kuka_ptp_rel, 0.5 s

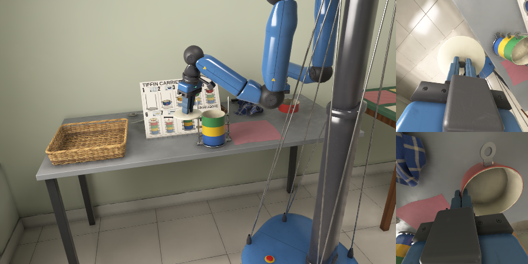R joints 32 -10 100 0 -90 18, 327 -371 79, 0 0 -100, -77 -64 0, 6. L joints 27 -4 128 5 -113 -23, 390 349 267, 20 0 -98, 2 -100 0, 17. Torso joints 841. Base. Camera -415 1242 715, 59 -69 -42, -77 -63 -4

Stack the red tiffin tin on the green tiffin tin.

R: PTP_REL {A1 -7.62, A2 -1.88, A3 11.24, A4 0.09, A5 -9.02, A6 -3.92}
R: GRIP(0.0)
L: GRIP(0.0)
